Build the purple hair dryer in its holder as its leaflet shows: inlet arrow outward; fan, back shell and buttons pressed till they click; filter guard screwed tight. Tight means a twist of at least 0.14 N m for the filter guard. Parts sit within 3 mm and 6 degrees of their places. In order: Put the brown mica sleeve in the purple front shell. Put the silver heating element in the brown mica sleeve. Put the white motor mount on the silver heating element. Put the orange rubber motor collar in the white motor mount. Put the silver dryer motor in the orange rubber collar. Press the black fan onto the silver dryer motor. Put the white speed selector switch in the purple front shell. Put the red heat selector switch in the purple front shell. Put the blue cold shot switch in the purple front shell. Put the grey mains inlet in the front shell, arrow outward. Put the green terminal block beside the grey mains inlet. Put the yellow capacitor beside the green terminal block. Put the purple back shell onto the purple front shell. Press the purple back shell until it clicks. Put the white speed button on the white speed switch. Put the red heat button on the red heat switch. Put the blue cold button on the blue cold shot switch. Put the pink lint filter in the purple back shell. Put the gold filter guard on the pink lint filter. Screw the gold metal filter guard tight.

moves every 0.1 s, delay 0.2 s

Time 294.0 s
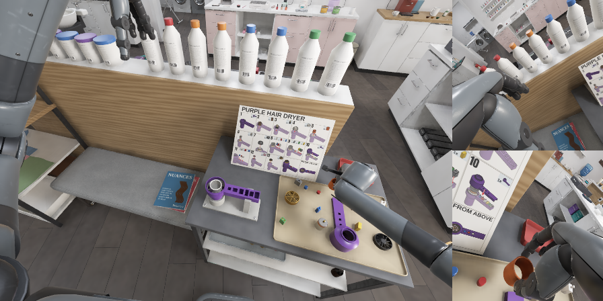C548 R612663357503600503561496579021t516520624i526571625m506545564r486543557e612591250 L450536365500600499490499401096t517513622i529394623m506393625r482393621e400554303

R446489497499487499500
R447489497499487499500
R447490497499487499500
R446490498499486499500
R447490498500486499500e491504513
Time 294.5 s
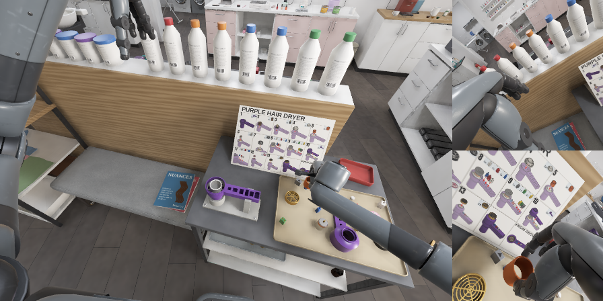C548 R583657355505600502539496592021t517520623i526571625m506545563r486543556e611592251 L450536365500600499490499401096t517513622i529394623m506393625r482393621e400554302

R447490497500487499500e490503515
R447490497500487499500e488505517
R446489497500486499500e486506518
R447489497500487499500e484506519
R446489498500487499500
